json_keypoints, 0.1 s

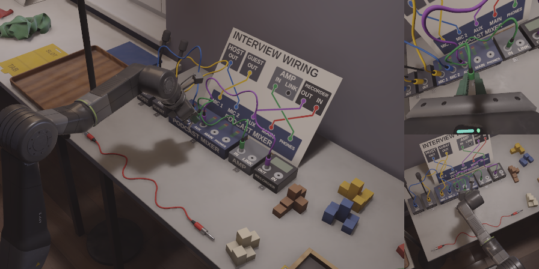R 682 12 128, 58 -1 -81, -26 -95 -17, 13. Base. Camera -89 -744 974, 56 52 -65, 70 -71 4
{"arm": {"points": [612.2, 14.2, 225.2, 686.4, 28.3, 130.4, 677.7, -3.4, 124.8]}, "base": [0.0, 0.0, 0.000]}

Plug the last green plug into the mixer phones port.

{"arm": {"points": [613.1, -14.8, 217.4, 696.8, -8.0, 131.1, 693.3, -27.5, 128.5]}, "base": [0.1, -0.2, 0.000]}
